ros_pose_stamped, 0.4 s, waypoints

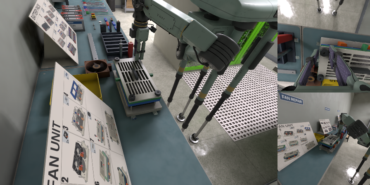R 522 -19 116, 0 0 -100, -12 99 0, 32. Base. Camera 768 623 513, -29 -65 -70, -94 31 9
pose: {position: {x: 0.5220, y: -0.0194, z: 0.1159}, orientation: {x: -0.060, y: 0.998, z: 0.002, w: 0.003}}
gripper: {position: 0.0325}
base: {forward: 0.0000, left: 0.0000, turn_left: 0.000}

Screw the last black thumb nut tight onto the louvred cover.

pose: {position: {x: 0.5224, y: -0.0194, z: 0.1153}, orientation: {x: -0.531, y: 0.847, z: -0.001, w: 0.001}}
base: {forward: -0.0002, left: 0.0000, turn_left: 0.000}
